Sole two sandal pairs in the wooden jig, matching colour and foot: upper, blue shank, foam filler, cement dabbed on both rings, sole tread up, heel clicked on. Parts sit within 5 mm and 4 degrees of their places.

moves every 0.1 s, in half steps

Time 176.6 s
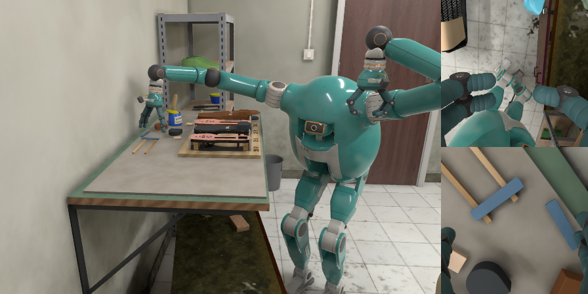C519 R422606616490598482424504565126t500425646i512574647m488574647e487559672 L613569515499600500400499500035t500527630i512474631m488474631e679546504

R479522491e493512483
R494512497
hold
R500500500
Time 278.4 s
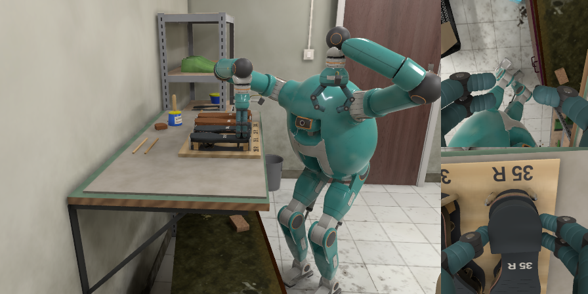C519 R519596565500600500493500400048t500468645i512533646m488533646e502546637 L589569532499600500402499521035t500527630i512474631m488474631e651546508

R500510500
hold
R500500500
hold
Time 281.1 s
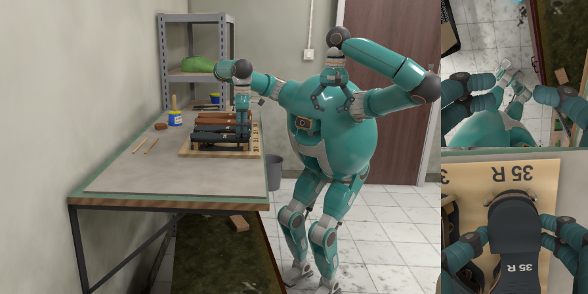C519 R519596565500600500493500400049t500467645i512532646m488533646e502547637 L589569532499600500402499521035t500527630i512474631m488474631e651546508

Rt500498500i500501500m500501500
R500498500t500498500i500502500m500502500
R500486500t500498500i500503500m500503500
R499472503t500494500i500507500m500507500
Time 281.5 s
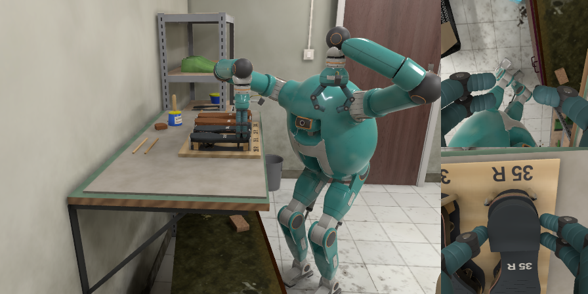C519 R519595565500600500493500400054t500463645i512535647m488535647e502547637 L589569532499600500402499521035t500527630i512474631m488474631e651546508

R487458514500504500500t500494500m500506500
R470452528500510500500t500496500
R451466545500516500500e485482547
R438490557500520500500e475494559
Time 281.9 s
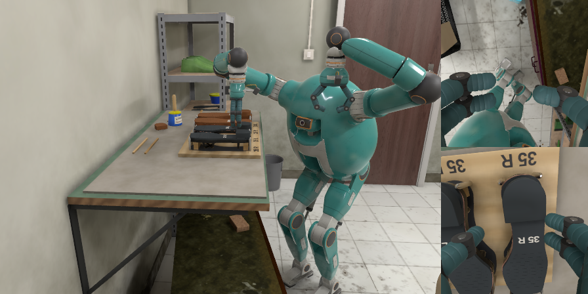C519 R513586570500600500487500401065t500458645i512540647m488541647e500543643 L589569532499600501402499521035t500527630i512474631m488474631e651546508

R433504561502520499500e474502564
R433508561502520499500
R433508561500522500500
R433506561500522500500
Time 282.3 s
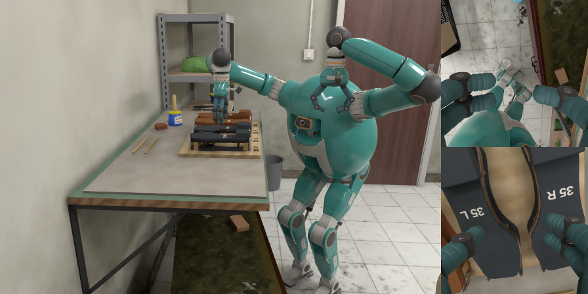C519 R498587584500600500471500404065t500458645i512541647m488541647e495544657 L589569532499600501402499521035t500527630i512474631m488474631e651546508

R433506561500522500500
R433506561500522500500
R432506560500520500500e493504554
R432506560502520499500e497500549
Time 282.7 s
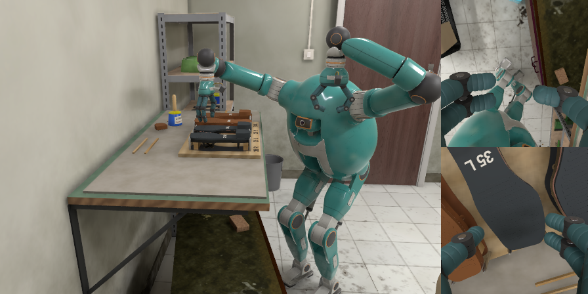C519 R483588597501600500456500410065t500458645i512541647m488541647e492546670 L589569532499600501402499521035t500527630i512474631m488474631e651546508

R433506561500522500500
R433506561500522500500
R433508561501520502500
R433508561501520502500
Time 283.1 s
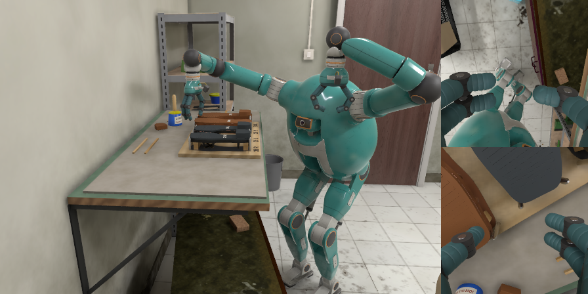C519 R468590610501600500442500418065t500458645i512541647m488541647e492548680 L589569532499600501402499521035t500527630i512474631m488474631e651546508

R433512561500520500500
R432516560500522500500
R434522559500522500500
R436522558501520502500e500508521
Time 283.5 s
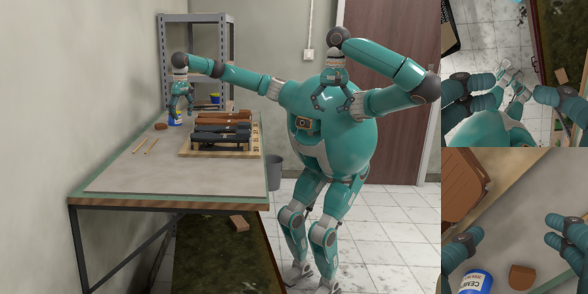C519 R454593624501600499430500429065t500458645i512541647m488541647e491551687 L589569532499600500402499521035t500527630i512474631m488474631e651546508

R435522560501520502500e500506516
R435522560500520500500e500508512
R435524560500520500500e496514505
R434524559501520502500e497510499
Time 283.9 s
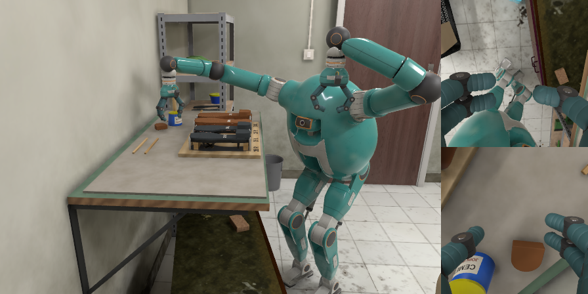C519 R439598637501600499420501440065t500458645i512541647m488541647e491553689 L589569532499600500402499521035t500527630i512474631m488474631e651546508

R438524557501520502500
R445520550500518500500
R460518535500514500500
R475514521501508502500
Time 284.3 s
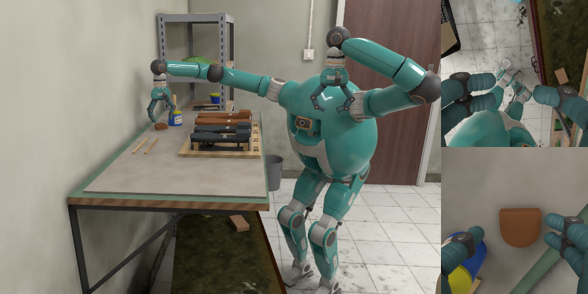C519 R428603647501600499412501452065t500458645i512541647m488541647e490556687 L589569532499600500402499521035t500527630i512474631m488474631e651546508

R490508510
hold
hold
hold
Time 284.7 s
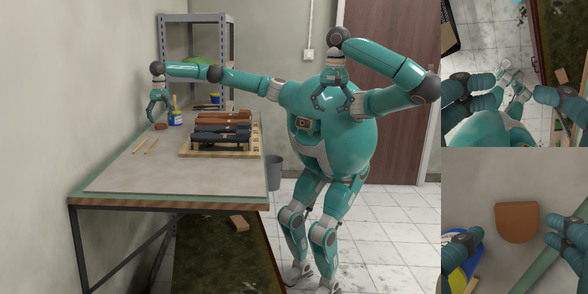C519 R426604649500600500412500453065t500458645i512541647m488541647e490556687 L589569532499600500402499521035t500527630i512474631m488474631e651546508

R499508498
R498516496
R498524496
R498526496
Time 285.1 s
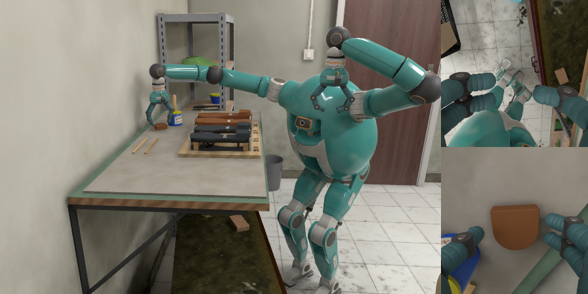C519 R426608648500600500412500453065t500458645i512541647m488541647e490558687 L589569532499600500402499521035t500527630i512474631m488474631e651546508

R499524498
R500518500
R500510500
R500504500
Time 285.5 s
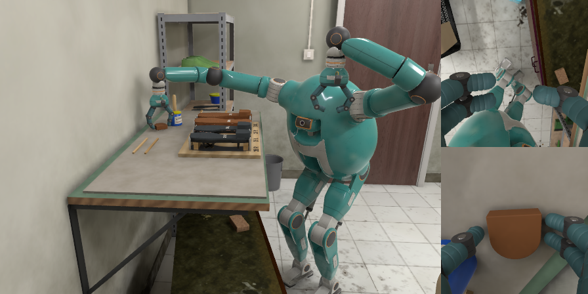C519 R426611648500600500412500453065t500458645i512541647m488541647e489559687 L589569532499600500402499521035t500527630i512474631m488474631e651546508

hold
hold
R500502500t500504500i500496500m500496500
R500504500503500501500t500505500i500495500m500495500
Rt500505500i500495500m500495500
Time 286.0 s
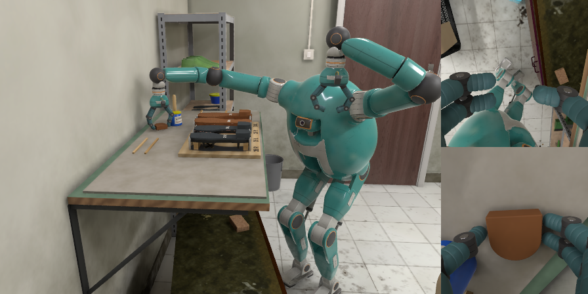C519 R426612648500600501412500453059t500462645i512537647m488537647e489559687 L589569532499600500402499521035t500527630i512474631m488474631e651546508

R500500500t500505500i500495500m500495500
Rt500505500i500495500m500495500
Rt500505500i500495500m500495500
Rt500500501i500499500m500499500
Rt500512497i500491498m500491498
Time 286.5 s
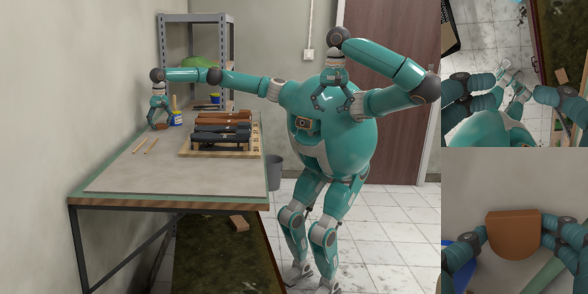C519 R426612648500600501412500453052t500464646i512534647m488534647e489559687 L589569532499600500402499521035t500527630i512474631m488474631e651546508

Rt500525493i500482496m500482496
R500498500t500533488i500475493m500475493
R500486500500498500500i500475493m500475493
R504474498500494500500t500532488i500473492m500473492
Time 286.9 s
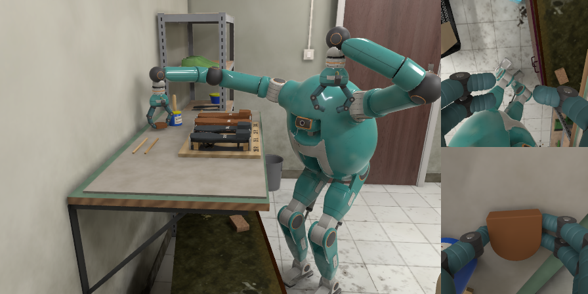C519 R426610648500600501412500452047t500468645i512533646m488532646e489559687 L589569532499600500402499521035t500527630i512474631m488474631e651546508

R516464496500482500500
R528460494500466500500
R540462490500452500500
R548470488499442498500e513478532
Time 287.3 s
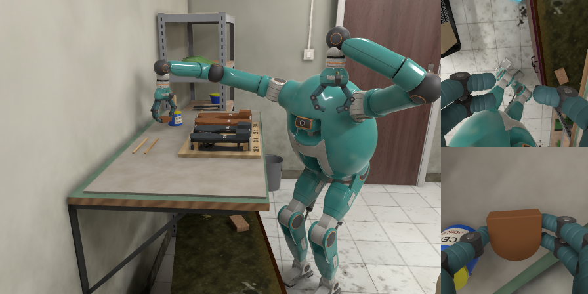C519 R433602646500600501430500429047t500468645i512533646m488532646e491556691 L589569532499600501402499521035t500527630i512474631m488474631e651546508

R550474487499440498500e512482530
R550476487500440500500
R550476487502440499500
R550472487499440498500
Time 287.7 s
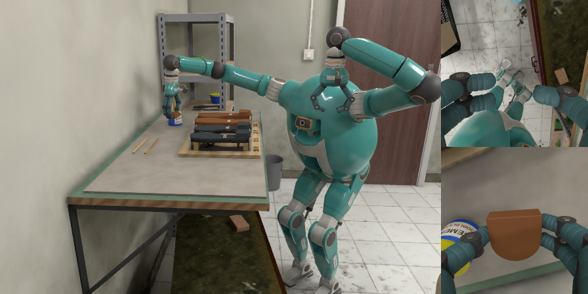C519 R444596643499600501469500405047t500468645i512533646m488532646e493553697 L589569532499600501402499521035t500527630i512474631m488474631e651546508

R550474487499440498500
R550474487500440500500
R550474487500440500500
R550476487502440499500e507488510
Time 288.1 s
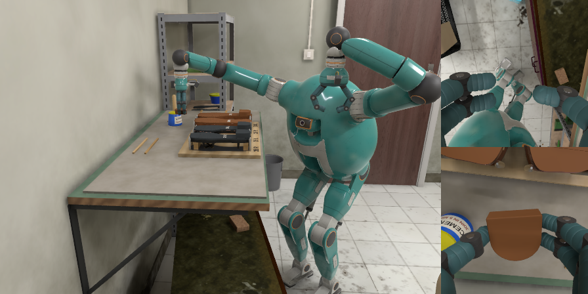C519 R455590640499600500514500401047t500468645i512533646m488532646e495551701 L589569532499600501402499521035t500527630i512474631m488474631e651546508

R550480487501440497500e507488508
R550484487499438498500e505494509
R550492487500438500500e505496509
R550498487500438500500
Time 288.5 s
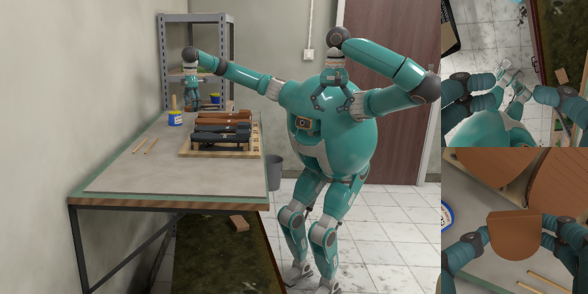C519 R466588638499600500557501418047t500468645i512533646m488532646e496550703 L589569532499600500402499521035t500527630i512474631m488474631e651546508

R550498487500438500500
R551498486501438497500
R551500486501438497500
R550502487500438500500
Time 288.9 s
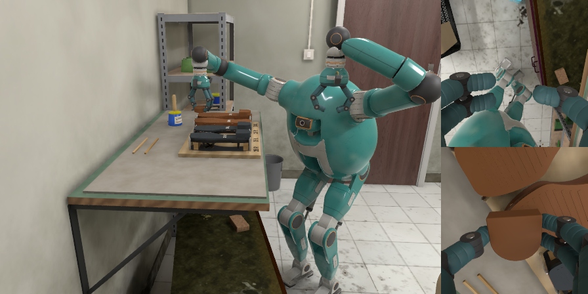C519 R477588635500600500589500453047t500468645i512533646m488532646e497550704 L589569532499600501402499521035t500527630i512474631m488474631e651546508

R550500487500438500500
R550500487500438500500
R551500486500438500500e501494497
R551500486499438498500e502490495
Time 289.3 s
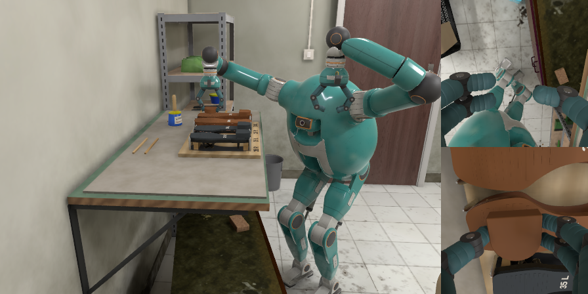C519 R488588632499600500600501499047t500468645i512533646m488532646e497549704 L589569532499600500402499521035t500527630i512474631m488474631e651546508

R551500486499438498500
R550502487502438499500
R550502487500438500500
R551502486500438500500
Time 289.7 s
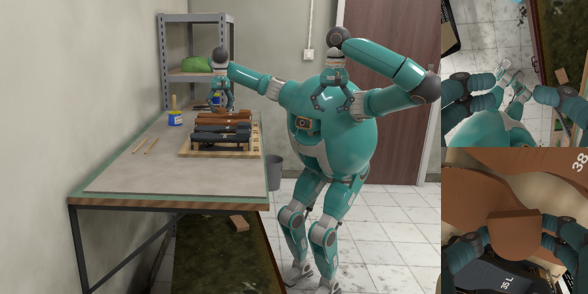C519 R499588629499600499589501545047t500468645i512533646m488532646e496549702 L589569532499600500402499521035t500527630i512474631m488474631e651546508

R551500486500438500500
R550500487502438499500
R550500487501438497500e496494480
R550500487499440498500e497492481
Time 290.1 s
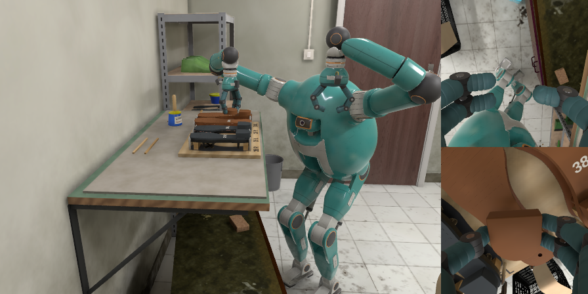C519 R510588626500600500559500581047t500468645i512533646m488532646e495548698 L589569532499600500402499521035t500527630i512474631m488474631e651546508

R551500486500440500500e493496479
R551502486500438500500e493498470
R547506486500442500500e494498472
R540508490500450500500
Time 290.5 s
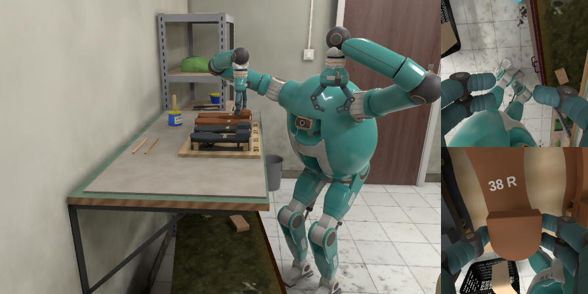C519 R521589623500600500519500598047t500468645i512533646m488532646e494547692 L589569532499600500402499521035t500527630i512474631m488474631e651546508

R527516495500468500500
R512522498499486498500
R504514498499496498500
R500504500
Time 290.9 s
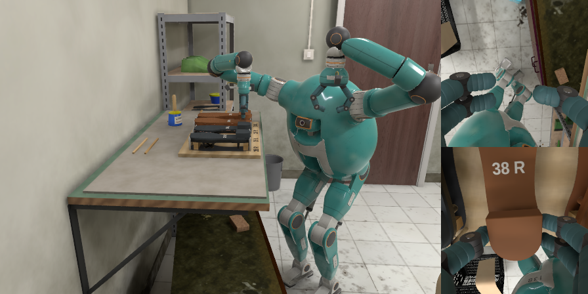C519 R524592622500600499508501600048t500468645i512533646m488533646e493549690 L589569532499600500402499521035t500527630i512474631m488474631e651546508

R500500500500500500500
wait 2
R498504501502502495500
R497508499502502492500
R497510499503502494500
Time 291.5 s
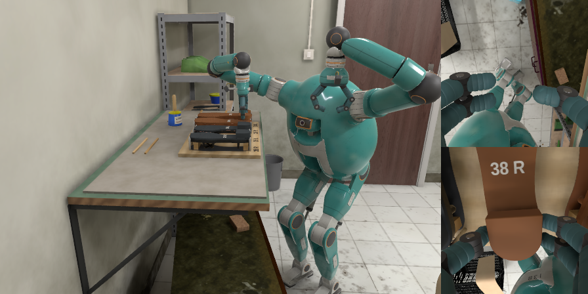C519 R523594622504600501509499600048t500468645i512533646m488533646e492550690 L589569532499600500402499521035t500527630i512474631m488474631e651546508

R500510500
R501510502
R501512502
R500512500
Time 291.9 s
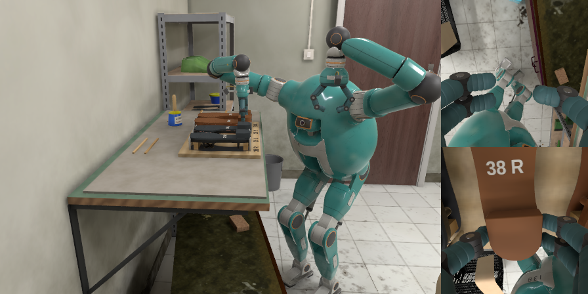C519 R523596623505600501509498600048t500468645i512533646m488533646e492551690 L589569532499600500402499521035t500527630i512474631m488474631e651546508

hold
R500500500
hold
hold
hold
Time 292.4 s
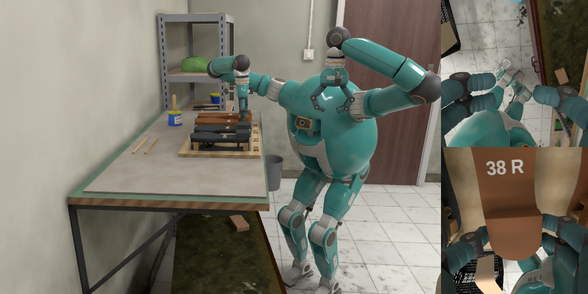C519 R523596623504600501509498600048t500468645i512533646m488533646e492551690 L589569532499600500402499521035t500527630i512474631m488474631e651546508

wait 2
R499506498
R499512498
R498516501
R498520501
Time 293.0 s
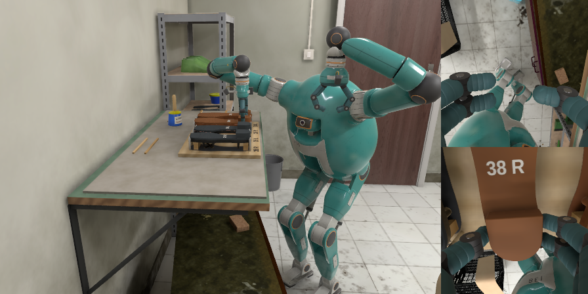C519 R523596622504600501509499600048t500468645i512533646m488533646e492551690 L589569532499600500402499521035t500527630i512474631m488474631e651546508

R500522500
R498524501
R498524501
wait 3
R498516501
R498508501
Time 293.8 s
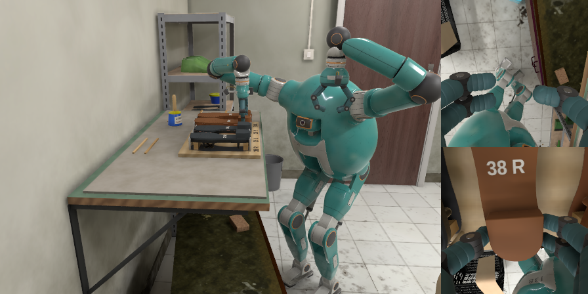C519 R523596622504600501509499600048t500468644i512533646m488533646e492551690 L589569532499600500402499521035t500527630i512474631m488474631e651546508

R498504501
R498498501
hold
hold
hold
